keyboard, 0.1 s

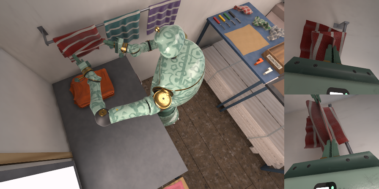R -245 767 686, -97 -16 19, 16 -99 -2, 3. L -431 771 569, -65 -16 74, 10 -99 -12, 3. Base. Camera 1996, 1 93 37, 100 -1 0

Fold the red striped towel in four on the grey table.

R> r17 s1 k1 e1 l2 x2 L> r17 k1 l1 x2
